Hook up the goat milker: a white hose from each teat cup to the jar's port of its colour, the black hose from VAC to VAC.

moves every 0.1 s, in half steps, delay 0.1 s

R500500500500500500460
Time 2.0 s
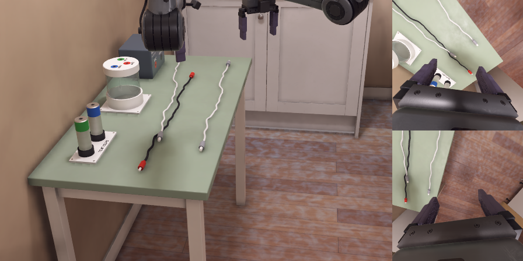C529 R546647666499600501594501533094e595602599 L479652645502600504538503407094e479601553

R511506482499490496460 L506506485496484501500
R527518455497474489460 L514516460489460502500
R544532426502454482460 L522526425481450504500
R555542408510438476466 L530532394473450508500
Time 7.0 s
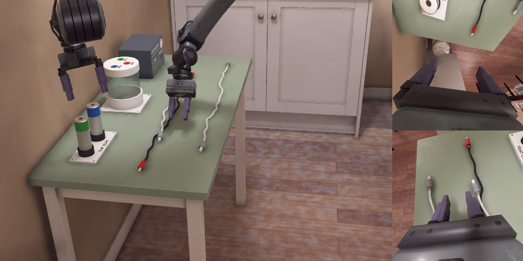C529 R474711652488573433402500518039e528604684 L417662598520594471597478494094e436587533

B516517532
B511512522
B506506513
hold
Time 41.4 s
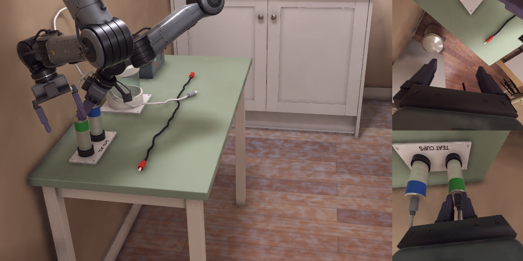C529 R404690624440580502496500400036e504616667 L404676583530593481591477535094e449600532

hold
R504496499
R518474500
R539452501
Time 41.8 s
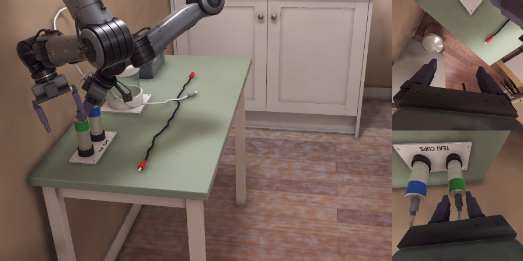C529 R405689624441580502496500400039e505616667 L404676583530593481591478535094e449600532

R563434511
R580428525
R587442548500498498500
R589462567501496496500e566456584
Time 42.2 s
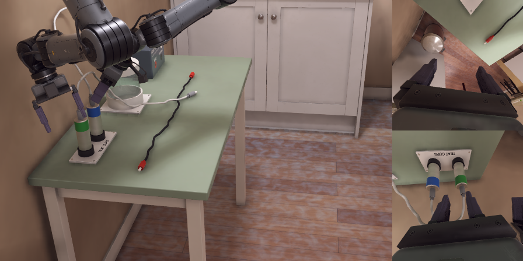C529 R420675628441581502497500400039e517611672 L404676583530593481591477535094e449600532

R588484581501492488500e553454603
R586502587501488480500e539450612
R581514589501484478500e524444621
R578522593502482476500
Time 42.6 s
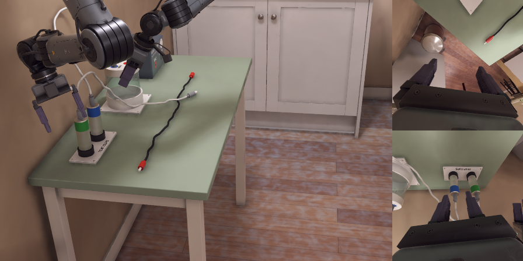C529 R441673648452588497506500400039e530597700 L404676583530593481591477535094e449600532

R578526595502482474500
R576530594505482472500
R574534596505482472500
R572538595505480472500
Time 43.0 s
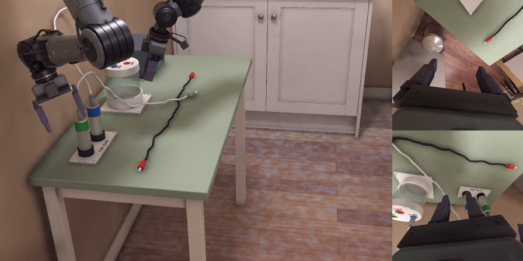C529 R456678666469595495519501402039e529585720 L404676583530593481591477535094e449600532

R571540597507480471500
R569542597509480469500
R567544596509478469500
R567546596510476467500
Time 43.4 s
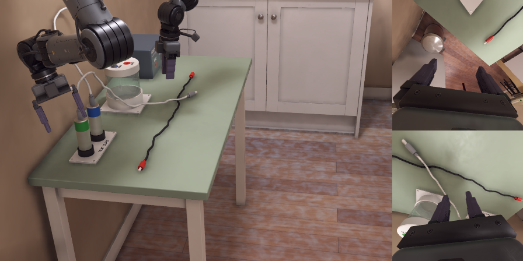C529 R473688691494600499536501407039e523571738 L404676583530593481591477535094e449600532

R565550598514476466500
R561554599517472463500
R553560597522468458500
R540562592529464456500
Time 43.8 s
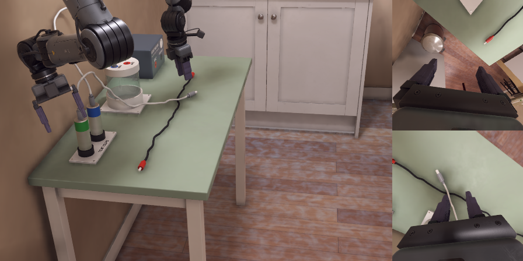C529 R485698711517598511552501415039e520573739 L404676584530593481591477535094e449600532

R519556566530466460500
R499546539526472467500
R484534517521478474500
R479524503514484483500
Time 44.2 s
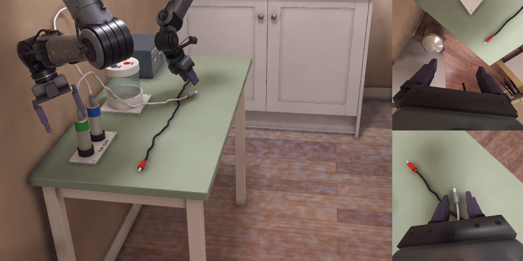C529 R488710725538584539571500430039e511593731 L404676583530593481591478535094e449600532

R486514497508490492500
hold
hold
R499500498
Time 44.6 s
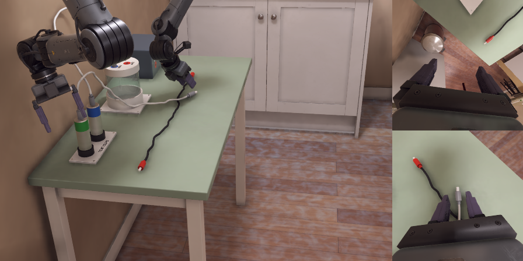C529 R486712725539581544574500433039e508596729 L404676583530593481591477535094e449600532

hold
hold
R503514503510504492491
R506526508519506482500
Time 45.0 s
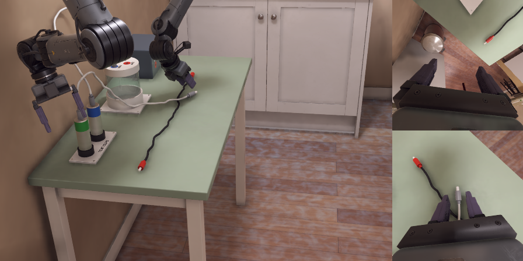C529 R487713725542578546574500432039e507598728 L405676584530593481591477535094e449600532

R505530505519506480500
R504528507519506482500
R504526507515504487500
R503526505511502490500
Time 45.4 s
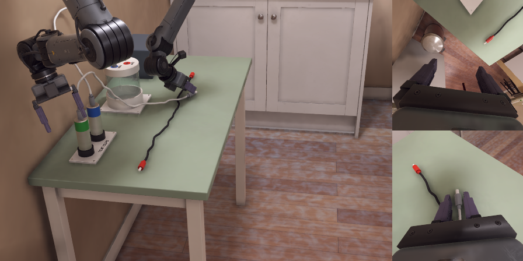C529 R487718726553566553571500429030e501606720 L404676584530593481591478535094e449600532

R503522505
R500518502
R501510502
hold
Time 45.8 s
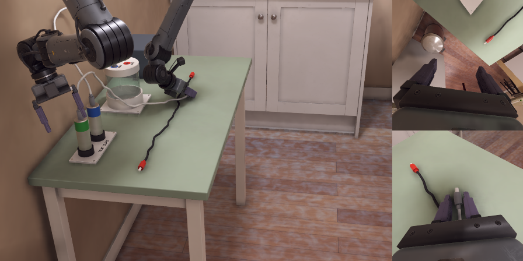C529 R488723727555563555570500429030e494610717 L404676583530593481591478535094e449600532

hold
R500500500500500500470
hold
hold
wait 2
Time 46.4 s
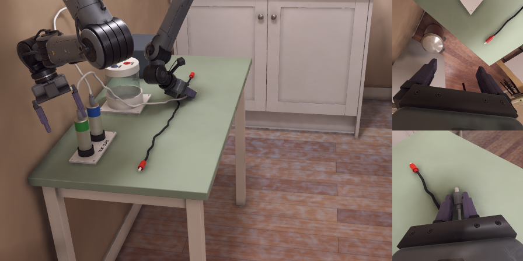C529 R488723727555563555570500429017e494610717 L404676583530593481591477535094e449600532

hold
hold
hold
R495476495494502507500
R489448487487506513500
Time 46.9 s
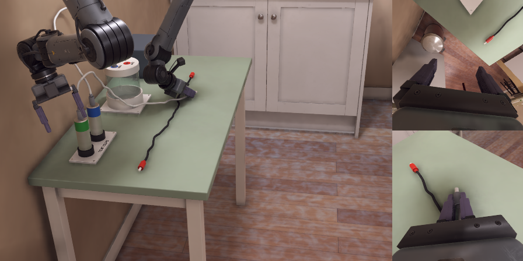C529 R487721726554565553570500429016e497609718 L404676583530593481591478535094e449600532

R481424485478508522500
R469410484474510531500
R462408489471510534500e595444492
R457412492471510536500e577454477
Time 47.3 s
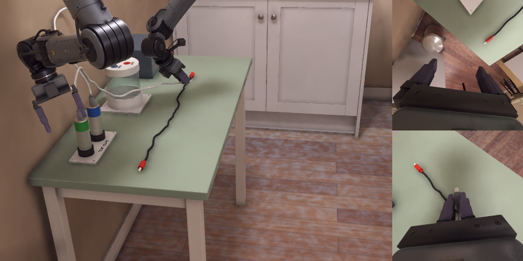C529 R481703723541584536565500424016e518597719 L404676583530593481591477535094e449600532

R445412497468512540500e566460475
R436410499464514547500e554454490
R425410503463516553500e549440510
R413410504459518558500e544436513
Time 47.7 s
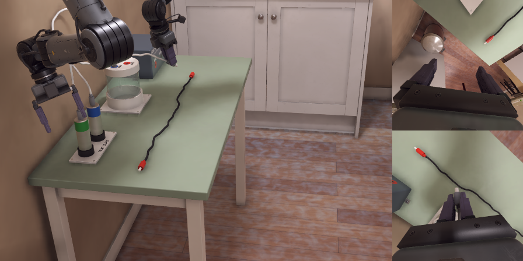C529 R467683723512599509557501418016e530586718 L404676584530593481591477535094e449600532

R398416506460518564500e538452495
R391424509461518567500e529482472
R382434511465518568500
R382448513468516564500
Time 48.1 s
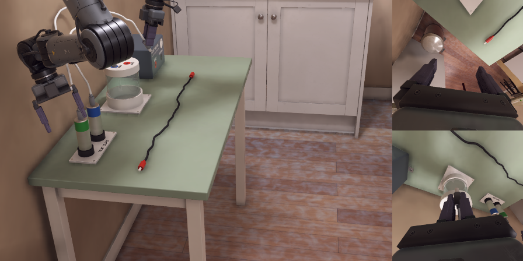C529 R447668724470594484546500411016e536580716 L404676584530593481591477535094e449600532

R395470510478512550500
R416492509487508530500
R444510503495504513500
R469516501499502504500
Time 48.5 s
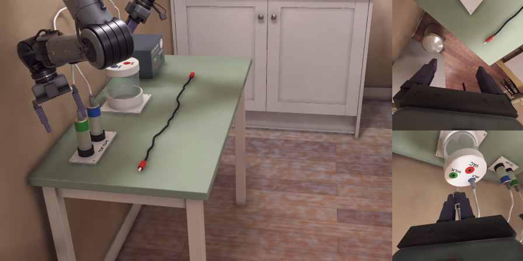C529 R426663726442577475539500408016e532589712 L404676583530593481591478535094e449600532

R488514499
R496508499
R500504500
hold
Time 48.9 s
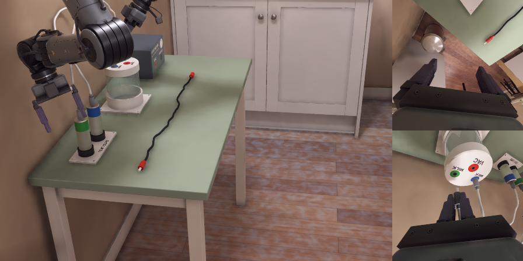C529 R424666726441577476539501408016e529592712 L404676583530593481591478535094e449600532

hold
hold
hold
hold
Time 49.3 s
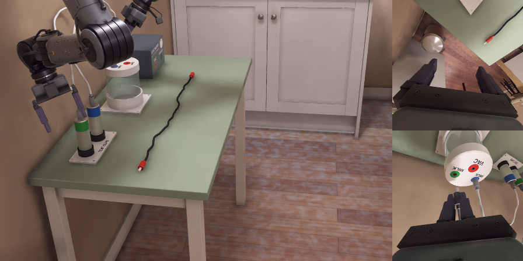C529 R424666726441577476539500408016e529592712 L404676583530593481591477535094e449600532

hold
hold
R500514500
R502528500
R502534500
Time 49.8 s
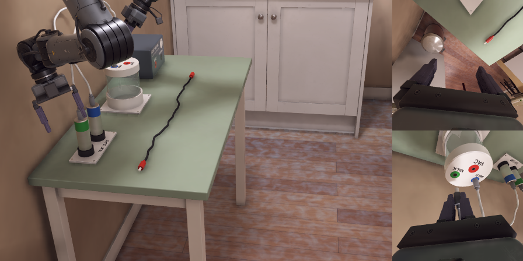C529 R424668726441577476539500408016e528593711 L404676584530593481591477535094e449600532

R502532500
R500528500
R499524498
R500520500
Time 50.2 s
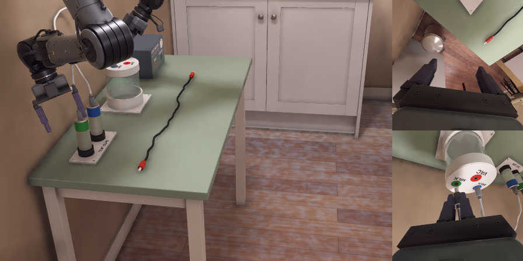C529 R424675726441577476539500408016e526595710 L404676583530593481591477535094e449600532

R500518500
R502516499
R502514499
R503512497500500498500
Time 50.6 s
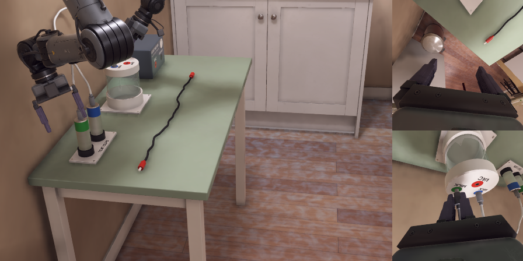C529 R424678726441577476539501408016e526596710 L404676584530593481591477535094e449600532

hold
hold
R503514495499500496500
R506522493
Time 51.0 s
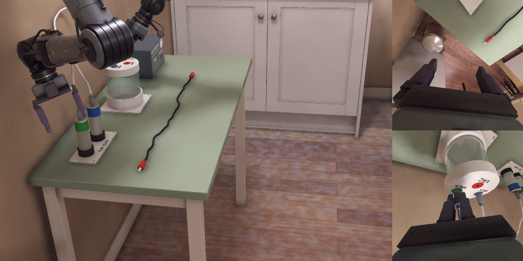C529 R424678726441577476539501408016e525596710 L404676584530593481591477535094e449600532

R508528492499500494500
R509532488
R511530488500500492500
R511528488
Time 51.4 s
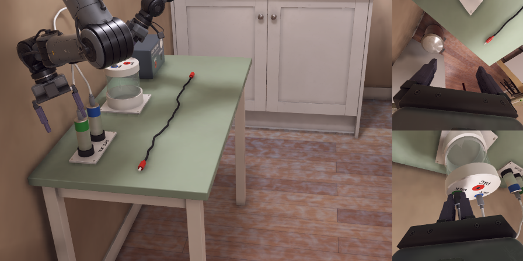C529 R424680726441577476539501408017e525597710 L404676584530594481591477535094e449600532

hold
R511526488
R506516493499500496500
R503508497500500498500
R502506499
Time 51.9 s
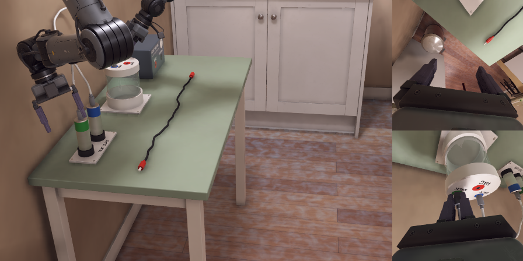C529 R424680726441577475539500408016e525597710 L404676584530594481591477535094e449600532

hold
R502504499
hold
R502504499500500498522
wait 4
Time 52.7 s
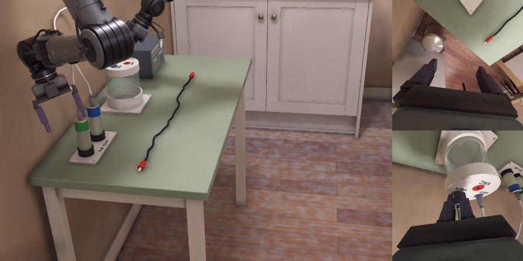C529 R424680726441577476539501408016e525597710 L404676584530593481591477535094e449600532

hold
hold
hold
R502496500 L503504497
R517478506 L520518484496506493500
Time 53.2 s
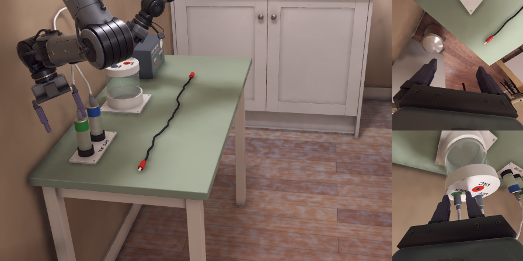C529 R424680726441577476539500408038e525597710 L404676583530593481591477535094e449600532

R537454515 L543534467492512484500
R558434531505498503500 L564546449487514478500
R571430540517496508500e562438480 L574550440483510475500
R571452548542490512500e565448444 L569542443482508479500
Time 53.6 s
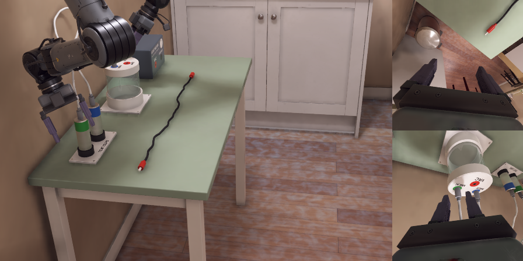C529 R434669731440577478540504408038e536586709 L415684575540587471590468529094e451599532

R567480555568486516500e557466409 L557530452485504484500
R558512557580484509500e532502384 L540520462490502489500
R549536555583484495500e508522389 L527514474494502492500
R539554551582486483500e494526412 L512506486
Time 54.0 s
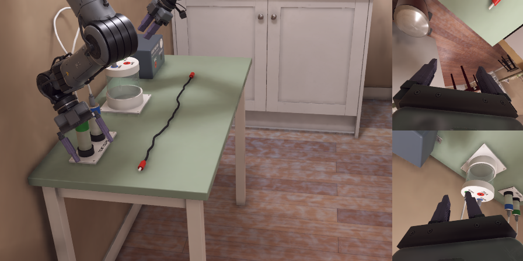C529 R448667742435576510547550427038e544584688 L427690565548579462587461530094e452598531

R539564551578488474500 L503502497498500500500
R538570548573488460500
R534576545568488448500
R529580542560488440500
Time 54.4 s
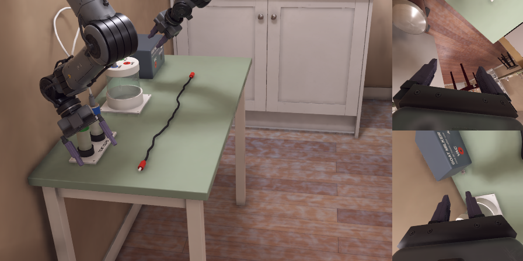C529 R456681753450573546568566469038e539592677 L428691564549578461587461530094e452598531

R528582540552490430500 L500500502
R524582539539492423500
R516580537527494420500
R505566532518494434500
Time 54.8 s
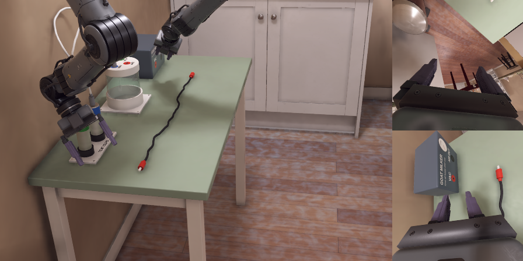C529 R461696761479571568593536492038e528603678 L427691564549578461587461530094e451598531

R496554526507496454500
R491544520502500476500
R484530515
R488516507500500498500
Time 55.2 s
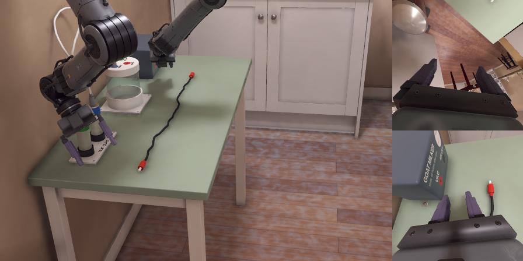C529 R461709768502568573600501497038e509614686 L427691565549578461587461530094e451598531

hold
hold
hold
B500500498
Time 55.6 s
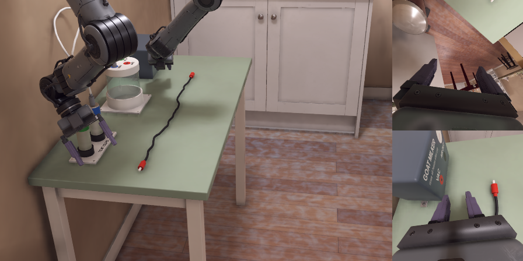C529 R460710769502568573600500497038e508615686 L427691565549578461587461530094e451598531

B500500489
B500500472
B500500456
B499500448
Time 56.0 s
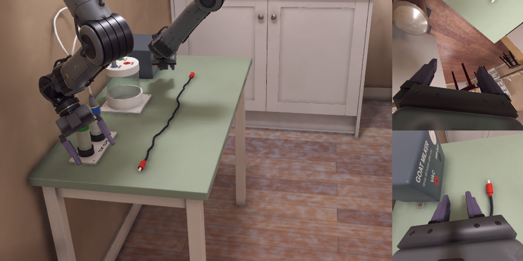C529 R468710768506568573600500491038e513615681 L424691566547578458588461525094e445598531

B499500452
B500500465
B500500484
hold
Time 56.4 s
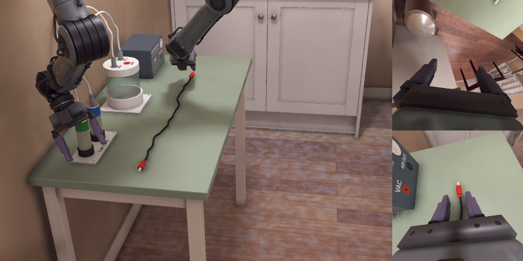C529 R487710764515568572598500479038e520615674 L418691569541578453591461514094e435598532

hold
hold
hold
hold
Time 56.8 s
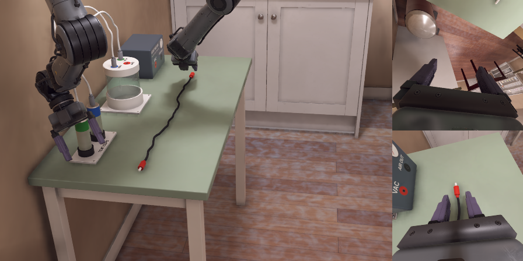C529 R487710764515568572598500479038e520615674 L418691569541578453591461514094e435598532

R503520523500500500493
R506540545
R503542548
R502540533
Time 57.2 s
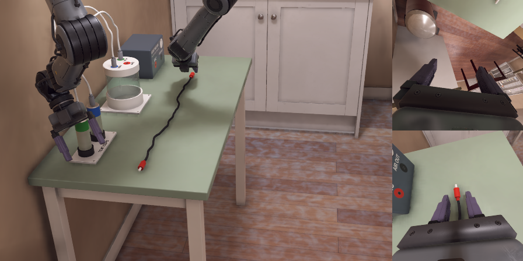C529 R487715769515568572598500479038e516616678 L418691569541578453591461514094e435598532

R501536521
R501528515
R500514508
R500504502
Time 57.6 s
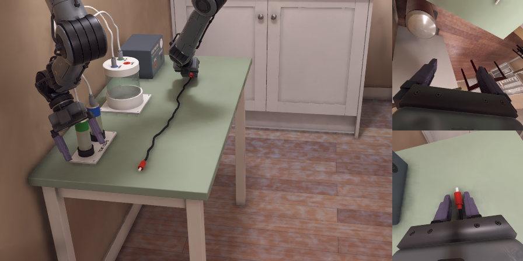C529 R488723775515568572598500479031e508619684 L418691569541578453591461514094e435598532

hold
R500500498498500500469
hold
hold
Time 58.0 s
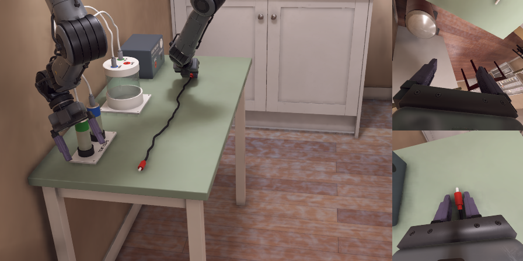C529 R488723775515569571598500479032e507619685 L418691569541578453591461514094e435598532

hold
hold
hold
hold
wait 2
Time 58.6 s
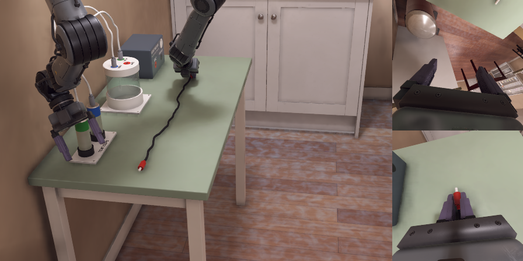C529 R488723775515569571598500479016e507619685 L418691569541578453591461514094e435598532

hold
R497476503500490498500
R490452508501476496500
R484448515501450494500
R475460517502426492500
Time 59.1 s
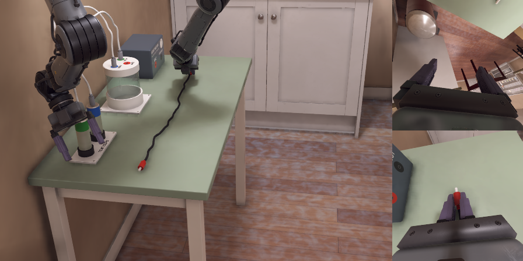C529 R486716776507568573600498492016e519614685 L418691569541578453591461514094e435598532

R474472514502414490500e577446549
R472484512502412490500
R469492511504412491500
R468498513506414491500
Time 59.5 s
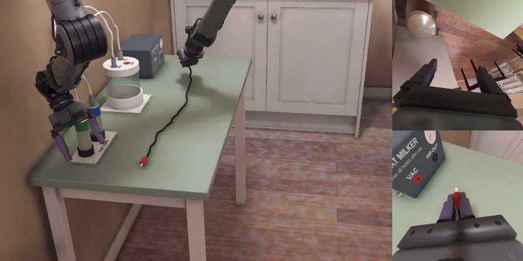C529 R480711779467567566585490552016e531603698 L418691569541578453591461514094e435598532

R464504512508414492500
R462508512508416494500
R462510512505430495500
R462510513505448497500
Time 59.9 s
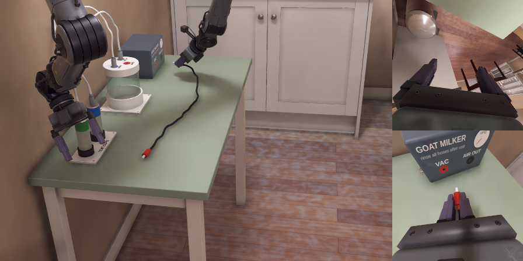C529 R473712780439567543543482588016e527600711 L418691569541578453591461514094e435598532

R465508510502472499500
R471506508
R485504505500500498500
R491502504
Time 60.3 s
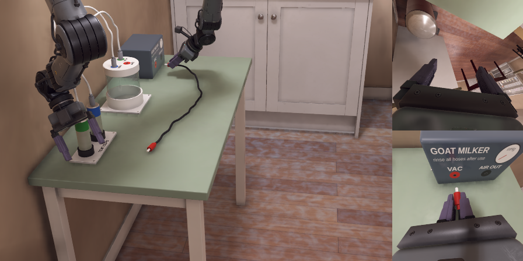C529 R466714783431567529520480596016e515601719 L418691569541578453591461514094e435598532

hold
hold
hold
R491498502
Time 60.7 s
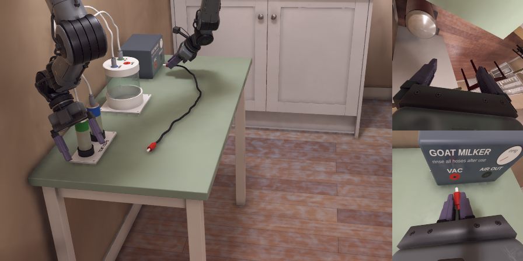C529 R465714783432567529520479596016e515601719 L418691569541578453591461514094e435598532

R481498504
R476500505
R476500505
R478500505
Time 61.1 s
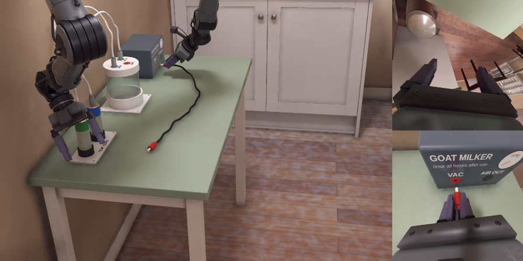C529 R461714784432567529521479596016e513602720 L418691569541578453591461514094e435598532

R478500505
R478500505
R478498505500500502500
R478498505
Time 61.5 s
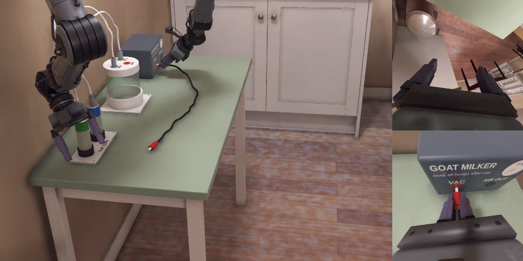C529 R456714785432567529521479596016e510602721 L418691569541578453591461514094e435598532

R472496506501498502500
R474496506
R479496503501500504500
hold
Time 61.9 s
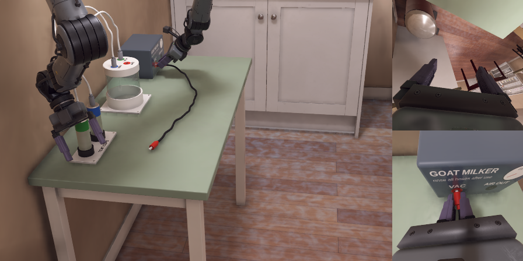C529 R455714785432567529520479596016e509602721 L418691569541578453591461514094e435598532

hold
R466494506502498507500
R449492508
R434490511502498509500
